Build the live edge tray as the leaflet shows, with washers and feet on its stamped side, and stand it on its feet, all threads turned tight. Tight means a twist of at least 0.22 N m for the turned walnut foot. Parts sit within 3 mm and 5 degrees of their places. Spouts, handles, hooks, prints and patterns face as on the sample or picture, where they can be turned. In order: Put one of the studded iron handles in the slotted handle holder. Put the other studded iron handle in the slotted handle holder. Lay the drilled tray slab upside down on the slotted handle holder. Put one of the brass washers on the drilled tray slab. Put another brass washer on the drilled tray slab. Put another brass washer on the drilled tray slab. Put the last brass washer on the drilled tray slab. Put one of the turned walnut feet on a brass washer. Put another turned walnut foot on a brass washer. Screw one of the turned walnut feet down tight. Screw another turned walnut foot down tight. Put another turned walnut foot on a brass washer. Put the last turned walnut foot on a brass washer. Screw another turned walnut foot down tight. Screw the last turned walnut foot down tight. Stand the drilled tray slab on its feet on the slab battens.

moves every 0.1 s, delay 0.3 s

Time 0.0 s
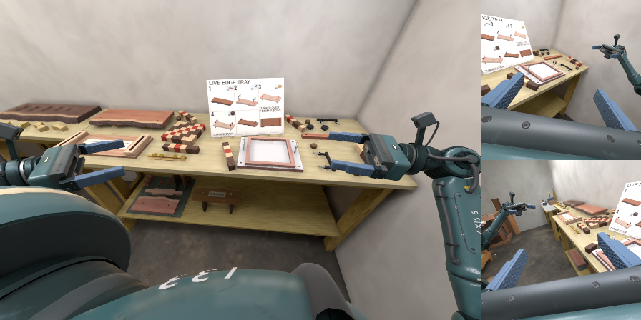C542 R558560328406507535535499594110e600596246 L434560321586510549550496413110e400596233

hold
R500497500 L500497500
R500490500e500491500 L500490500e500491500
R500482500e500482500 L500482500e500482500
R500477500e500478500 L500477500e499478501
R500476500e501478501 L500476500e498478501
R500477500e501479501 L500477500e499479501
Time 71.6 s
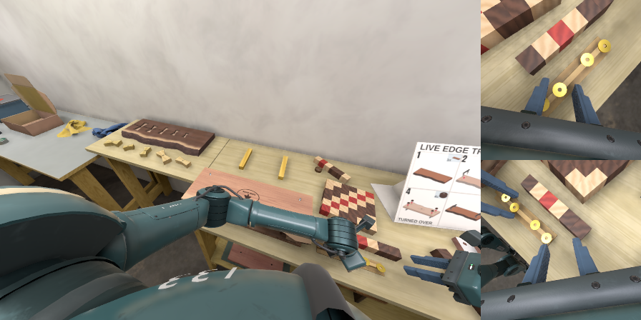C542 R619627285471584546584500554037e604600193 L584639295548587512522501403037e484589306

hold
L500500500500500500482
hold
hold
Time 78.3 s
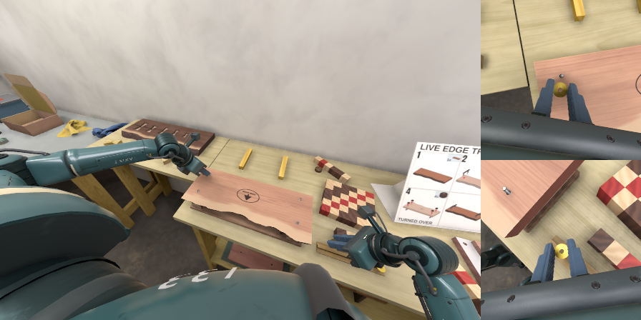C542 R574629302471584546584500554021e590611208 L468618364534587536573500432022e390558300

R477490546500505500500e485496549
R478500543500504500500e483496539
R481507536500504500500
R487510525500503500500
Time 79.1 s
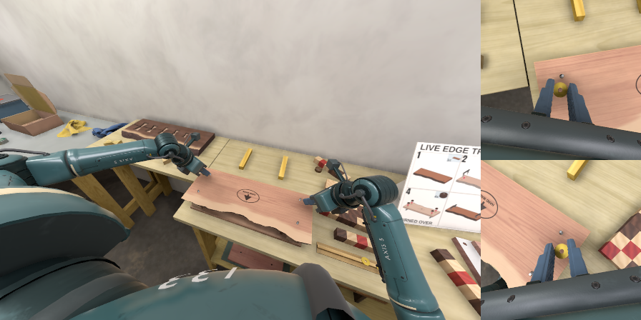C542 R560617330476584548590500544021e583609240 L468618364534587536573500432022e390558300

hold
R499501502 L502501502
R498503506 L504503504
R496505510 L507504507
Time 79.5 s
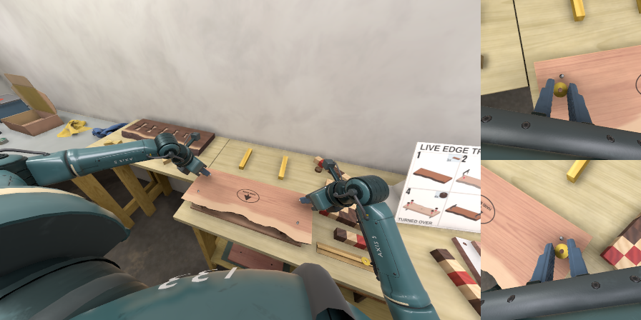C542 R559618332476584549590500543021e582609240 L468618364534587536573500432022e390558300

R495505511 L509505509e509506509
R496505509 L508504508
R497503507 L506503505
R498502503 L503503502
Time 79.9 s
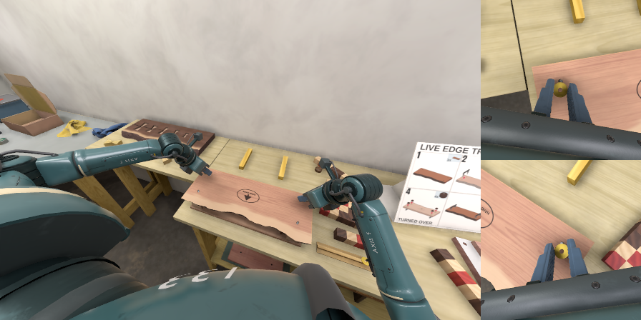C542 R558620335476584549590500543021e581609242 L470619366534587536573500432022e391560301

R500503501e504499500 L501503501
R500505500e508498499 L499504500
R500505500e508498498 L499505500
R501505499e504499498 L500505500
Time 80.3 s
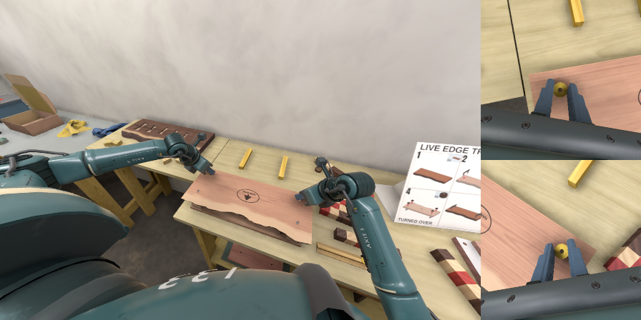C542 R557621338476584549590500543021e580608244 L472621368534587536573500432022e394561304

R500505500e501500498 L500505500
R500505500 L500505500
R500505500 L500504500
hold
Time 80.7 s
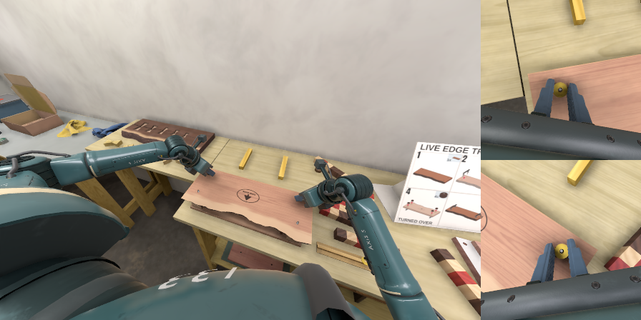C542 R557623338476584549590500543021e583607243 L472623368534587536573500432022e394562304

hold
R500500500500500500500
hold
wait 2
R500500501500500500512 L500502500500500501512
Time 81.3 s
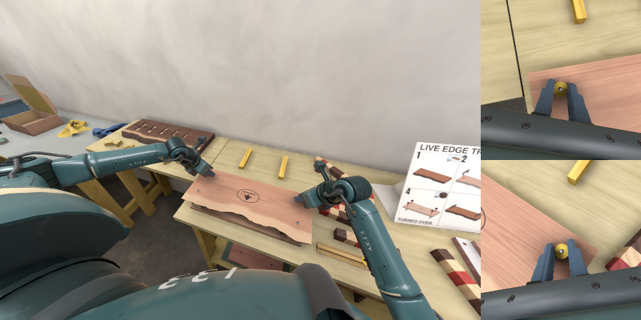C542 R557624338476584550590500543021e583608242 L472624368534587536573500432021e394563304

hold
L500502500500500500500
L501502499
R502500499 L502500498
R505498496499500500500 L506495496500502500500
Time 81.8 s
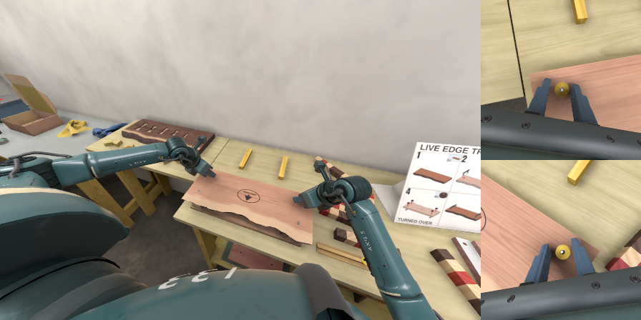C542 R557624338476584550590500543033e583608243 L472624369533587536573500432033e394563304

R511495491 L513488493500504499500
R520491484500499500500 L522480488501506498500
R529490478500498500503 L532477481501507498500
R537492473500498500500e522498476 L542478475500508498500
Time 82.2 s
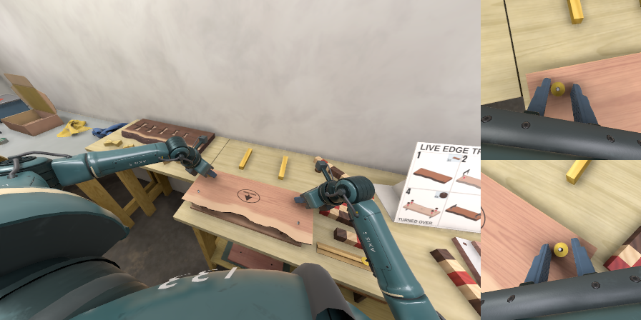C542 R559623336476584549590500543033e583607242 L474623367534587536572500430033e394563304

R543495469499498500500e523498469 L548480471500508497503
R545499467499498500500e524496465 L551484469501507497500
R546502466500498500500e523494463 L552488468501506498500
R546504466500498500500e520493462 L553492468501506498500
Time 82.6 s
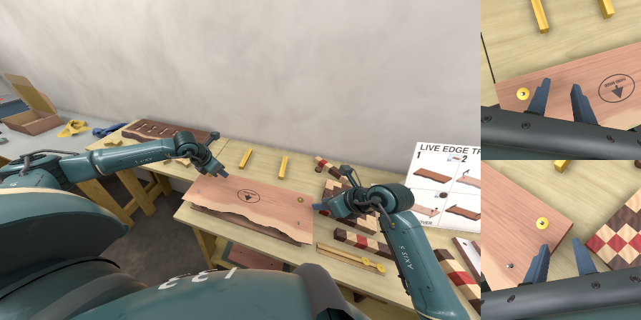C542 R572620326475584549589500546036e592607234 L489613358541585532564498423034e397564307

R546505466e517491463 L553494468501506498500
R546506466500499500500e515489464 L552496468500506499500
R546507467500498501500e513488466 L552497468501505499500
R546508466e511488469 L553498467501505498500
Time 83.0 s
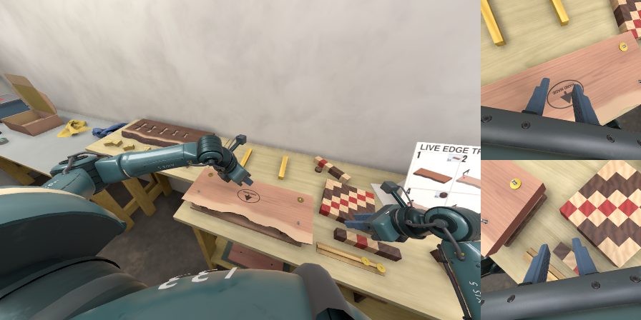C542 R593620311474584548588500548036e601604218 L512608344547583530556498417036e410571314

R545508467500499500500e509488472 L553500467501505498500
R545508467500498499500e507488475 L552502468501505498500
R543508468e506489480 L552504468501505498500
R537508472499498500500e505491485 L552506468501505498500
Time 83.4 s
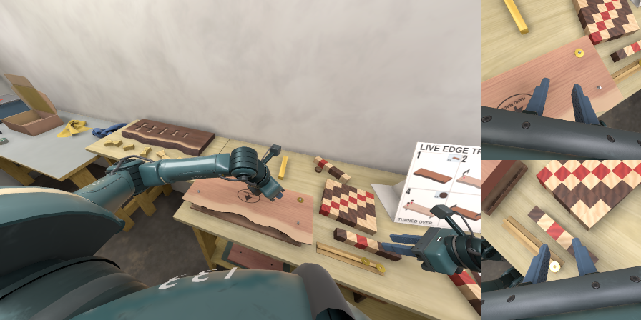C542 R613623296472584547586500550036e607600202 L535607329551582526549497413036e430578320

R529507478 L552507468501505498500
R520505484500499500500 L551509468502506497500
R512503491500499500500 L550512469502506497500
R505501496 L549516469501506497500e542504483
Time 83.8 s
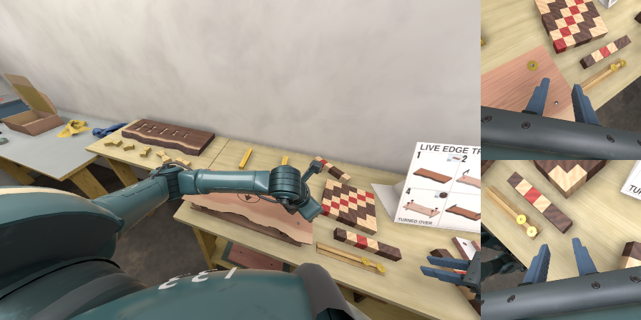C542 R630626283471584546585500553036e610595193 L558609315555580524543497410036e454583320

L547521470502506497500
L544527473502507497500
L538532476502507497500
L530533481502507496500
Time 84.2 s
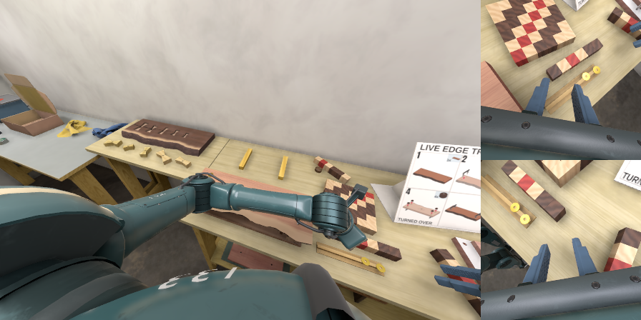C542 R635627279470584546584500554036e611593191 L580615301560577520535498406036e475586313

L521529486502506497500
L512523492501504498500
L506515497501503498500
L501508500
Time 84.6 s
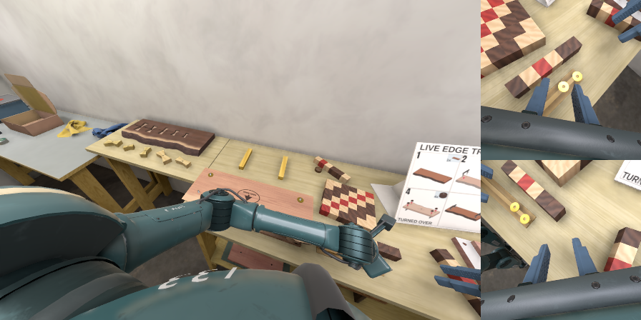C542 R635627279471584546584500554036e611593191 L596628291565574517525500403036e487589304

hold
hold
L500500500
L500501500
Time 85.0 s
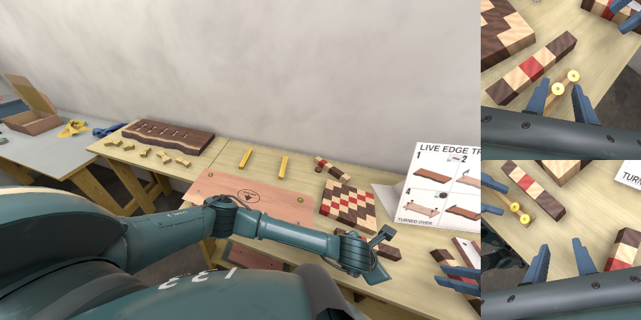C542 R635627279471584546584500554036e611593191 L598633289567573515522501402036e489591300

L502503501
L504507502
L505510501
L505511501
L503509501
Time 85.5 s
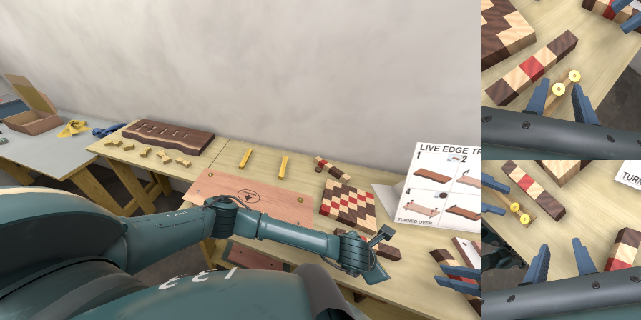C542 R635627279471584546584500554036e611593191 L599635290567573515522501402036e489592300

L501507501
L500506500
hold
L500501500
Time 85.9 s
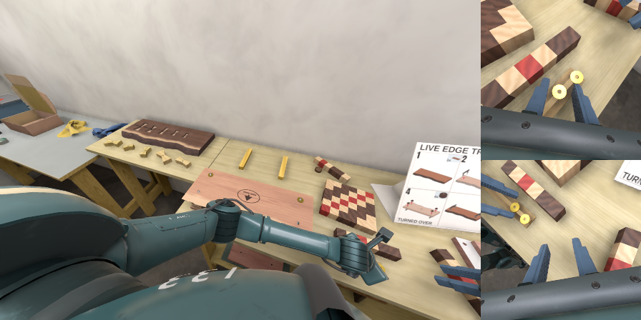C542 R635627279471584546584500554036e611593191 L601639290567573515522500402036e490592298

L500500500500500500483
hold
hold
hold
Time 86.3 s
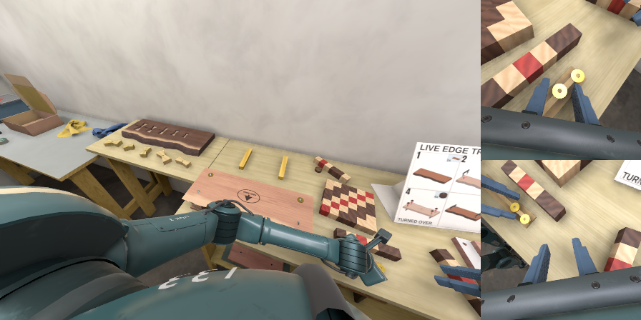C542 R635627279471584546584500554036e611593191 L601640290567573515522500402035e491593297

hold
hold
L500496501
L500490501
L500483500
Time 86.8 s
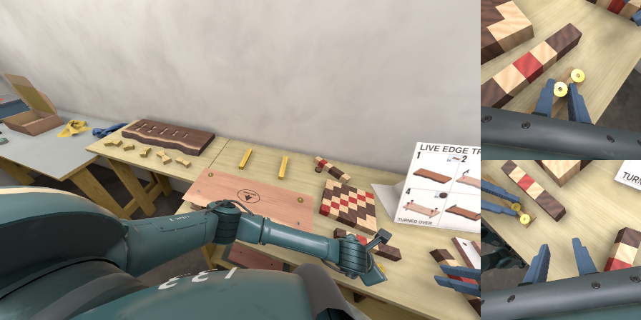C542 R635627279471584546584500554036e611593191 L601640290567573515522500402021e491593297

R499500501 L500476500
R494499502 L496469502499498500500
R488497503 L490466504499496501500
R478497505 L481468507500495501500
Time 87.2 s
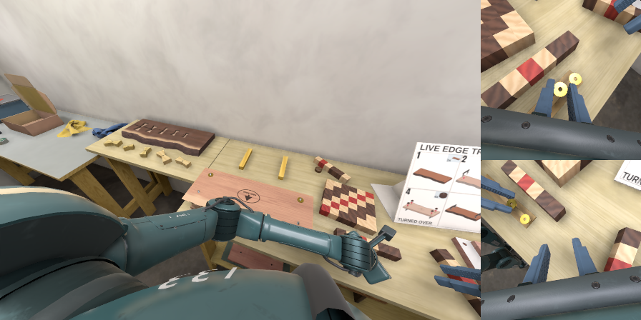C542 R635627279471584546584500554036e611593191 L601635290567573515522500402021e490591299

R470498507 L471473511500494501500
R463502509e488511499 L460480515499493501500e471499520
R460507510e486514500 L452485518499492500500e463501521
R465511509e487512500 L448490519500493500500
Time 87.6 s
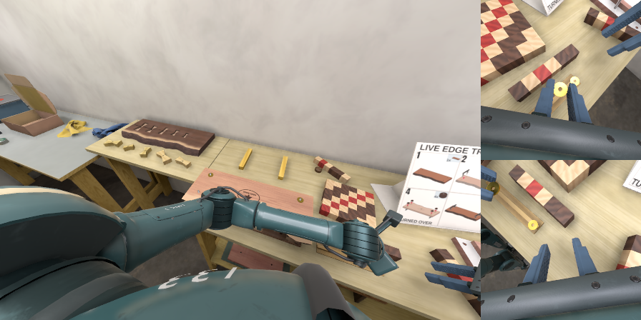C542 R627627281471584546584500554036e610594190 L594620293565573519528500404021e488588304

R472514507 L446493519500494501500
R483513504 L446495519499494501500
R491511502 L445497520499495501500
R496506500 L445498520500495501500
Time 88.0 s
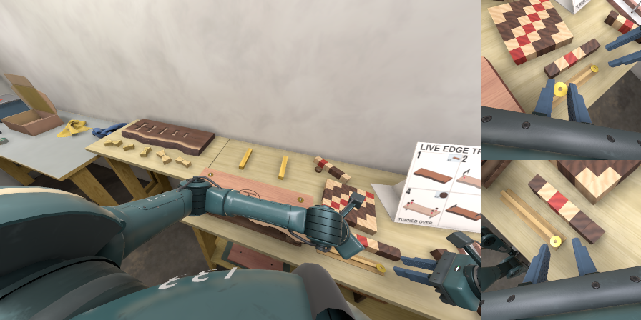C542 R612630285471584546584500554036e604599190 L573614300563574525538500407021e472589313

R499502500 L445499520500495500500
L446499520500495500500
L445500520499495501500
L445500520499496500500e439479492
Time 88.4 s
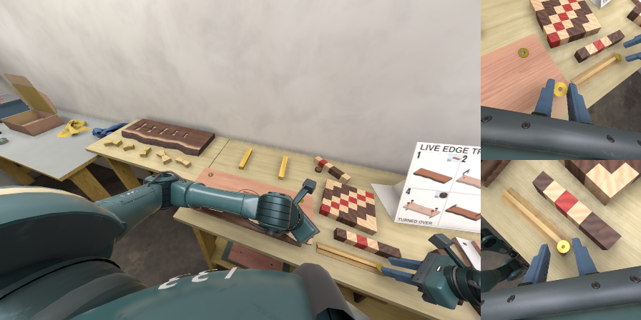C542 R608634286471584546584500554036e602601190 L549612309560574530545500411021e449588317

L445501519500496500500e438474487
R500500500 L444501520500495500500e440471481
L445501520500495500500e444467477
L445501520500495500500e448461474
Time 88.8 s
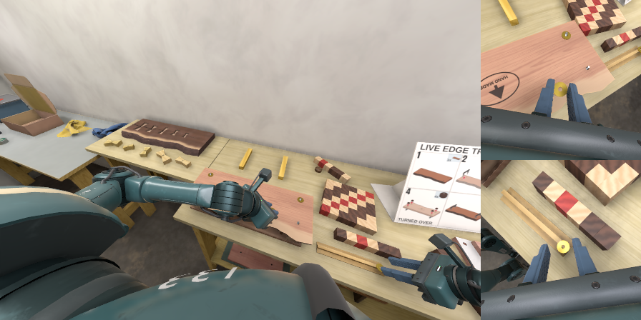C542 R608634286470584546584500554036e602601190 L524612318558574534551500414021e423582315

L445502520500495500500
L445503520500495500500
L444503520500494500500
L445505520501493500500
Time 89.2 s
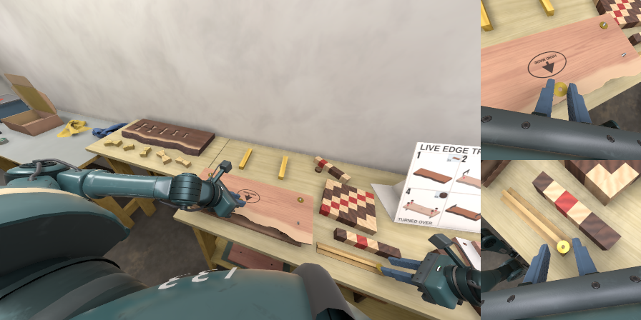C542 R608634286470584546584500554036e602601190 L500612327555574538557500418021e397567305

L446506519501492500500
L453507517500492500500
L461508514500493500500
L472507510501494500500
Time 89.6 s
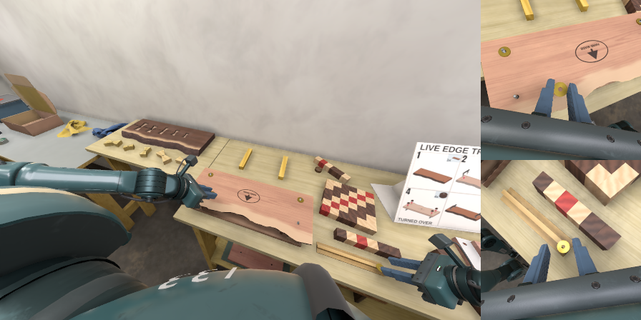C542 R608634286470584546584500554036e602601190 L476614336552574544564500423021e382548291

L482505506501495500500
L492503503
hold
hold
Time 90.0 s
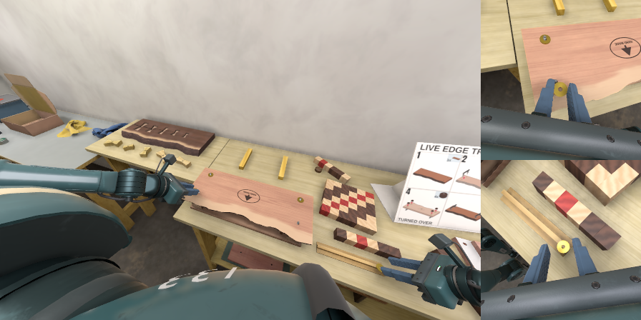C542 R608634286471584546584500554036e602601190 L461617341547573549572500430021e379538284

hold
R499503501
R499506502
R498510504
R498512504 L500500500500500499500
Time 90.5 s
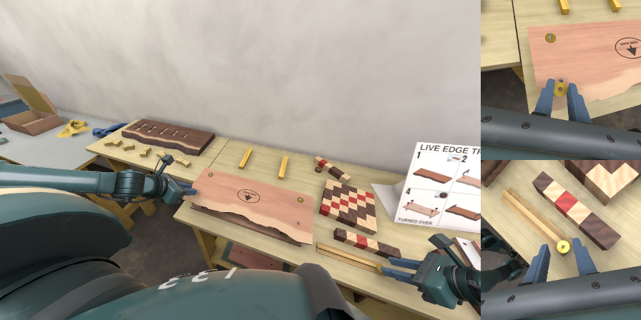C542 R608634286471584546584500554036e602601190 L460618342547573550573500431021e378537283

R499511503
R499508501
R500506500
R500504500
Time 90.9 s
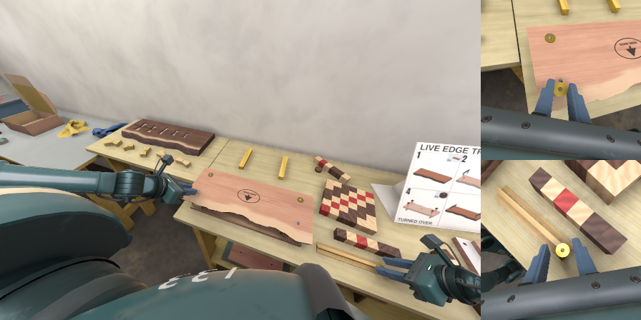C542 R607639288470584546584500554036e601602191 L460618342547573550573500431021e378537283

R500502500
hold
R500500500500500500483
hold
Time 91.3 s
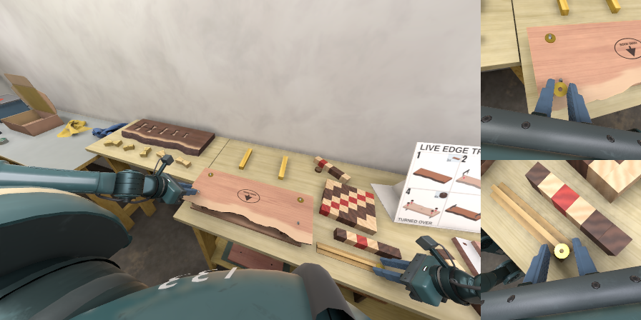C542 R607641288471584546584500554036e600602191 L460618342547572550573500431021e378537283

hold
hold
hold
hold
R499496499
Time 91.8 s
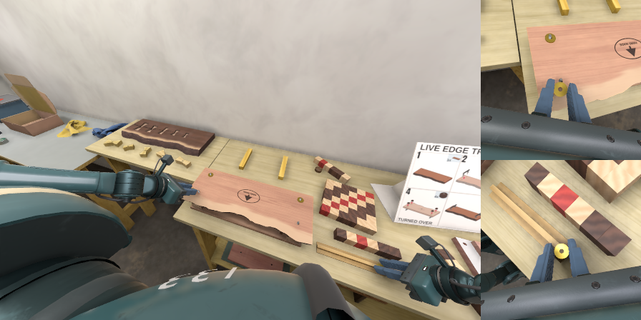C542 R607641288471584546584500554022e600602191 L460618342547573550573500431021e378537283

R499490499
R500481499e504498501
R500473500e506496502
R497466502e509494504
R491462505e510495508
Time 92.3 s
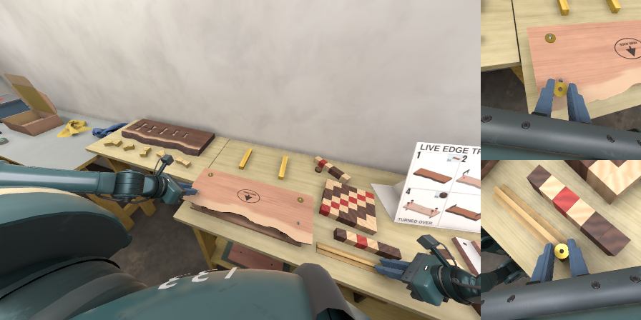C542 R607639288471584546584500554022e601602191 L460618342547573550573500431021e378537283

R481464509e507498512
R470469512500501500500e504501517
R459476516e499506522
R451484520e494511528
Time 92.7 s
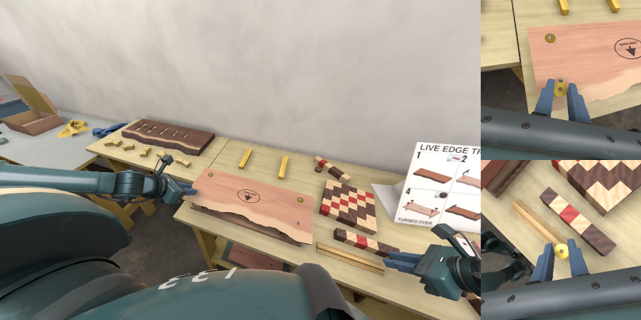C542 R605625289471584546584500554022e604600193 L460618342547573550573500431021e378537283

R447490522500501500500e488513533
R446496522e483514534
R445501521501501500500e479515532
R446505521e476514530
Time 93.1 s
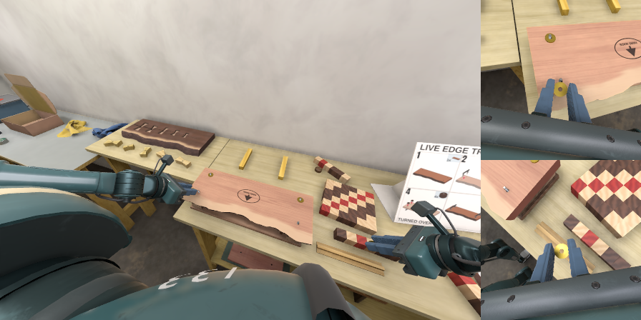C542 R588614295471584546585500553022e604602203 L460618342547573550573500431021e378537283

R453508518e476512525
R462509515500501501500e478509518
R474509510e483506511
R484508506
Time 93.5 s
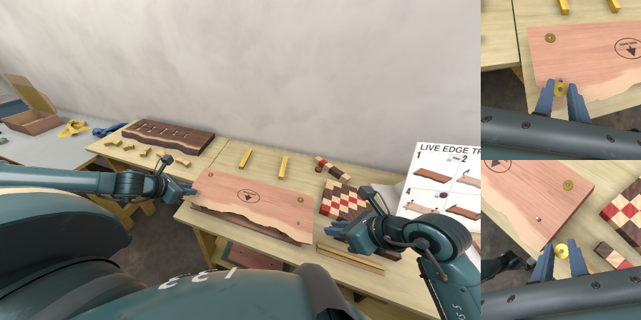C542 R564614305473584547586499551022e595609218 L460618342547573550573500431021e378537283

R492505502
hold
R500500500
hold
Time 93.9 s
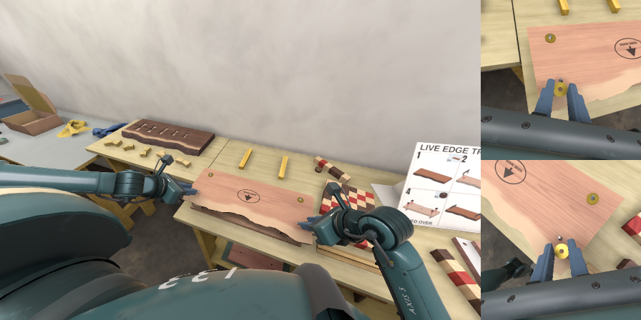C542 R552618310473584547586500550022e588612224 L460618342547573550573500431021e378537283

hold
R499501502 L502501502
R498502505 L504503504
R496504508 L506504507
R495506510 L508505508
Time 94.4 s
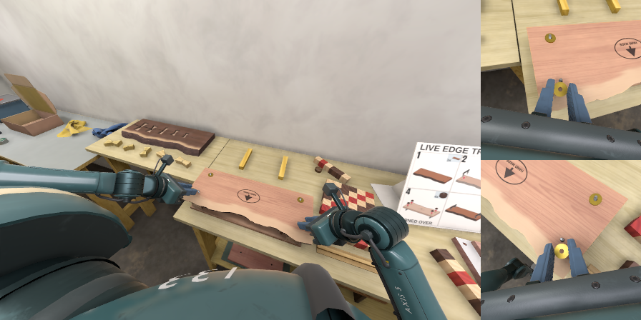C542 R551619310472584547586500550022e587612224 L460618342547573550573500431021e378537283

R496505509 L507505507
R498503506 L505504505
R499502503 L503502503
R499503501 L501502501
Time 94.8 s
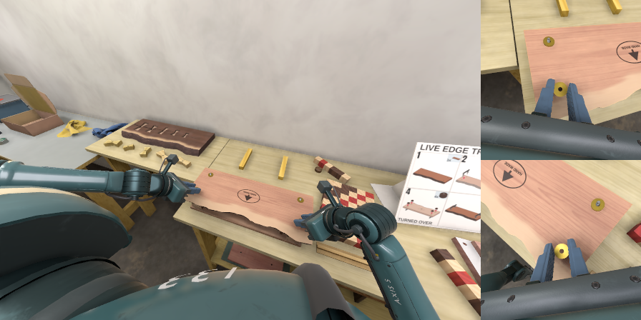C542 R549621314472584547586500550022e586612226 L463620345547573550573500431021e379541286

R500504500 L500504500
R500505499 L499505499
R500505500 L499505499
R500505500 L500505500
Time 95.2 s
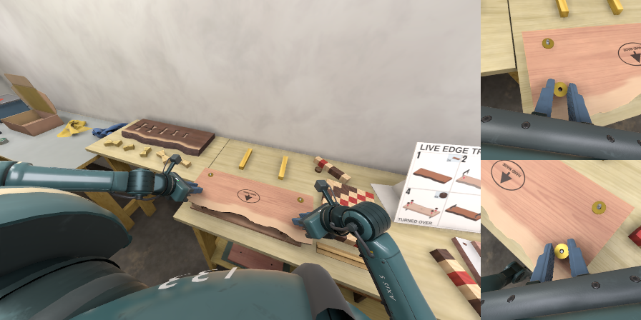C542 R549622315472584547586500550022e585612227 L464621346547572550573500431021e380543287

R500504500 L501505500
R500503500 L501504500
R500502500 L500502500
hold
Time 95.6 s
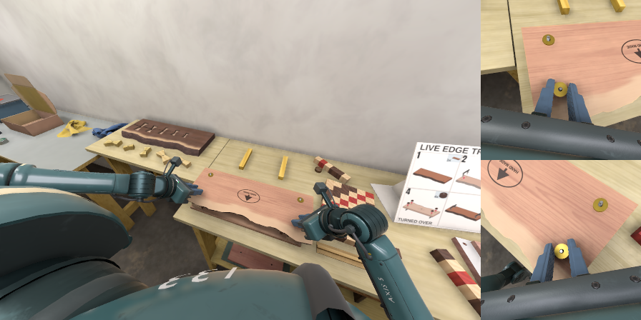C542 R549624315472584547586500550022e585612226 L464623346547572550573500431021e380545288

hold
L500500500
hold
hold
hold
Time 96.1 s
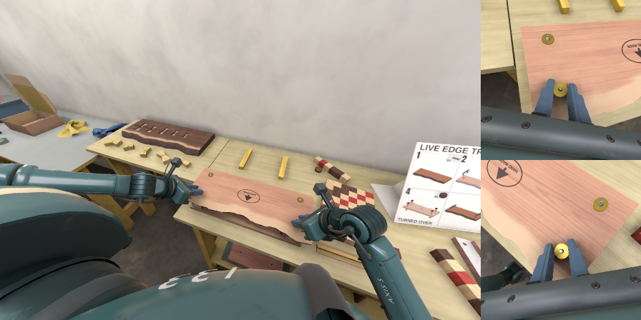C542 R549624315472584548586500550022e585612225 L464624346548572550573500431021e381545288

R500501500500500500511 L500500501500500500512
hold
hold
hold
R502500500499501500500 L501499500
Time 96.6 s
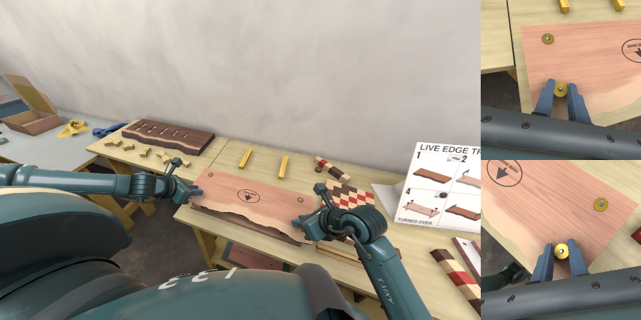C542 R549624315472583548586500550024e585612225 L464624346547572550573500431024e381545288

R505495499500502500500 L501494501500501501500
R509489499501503500500 L503487503500503501500
R517482497501504500500 L506479507499504501500
R526479496501504500522 L511474512499505501522
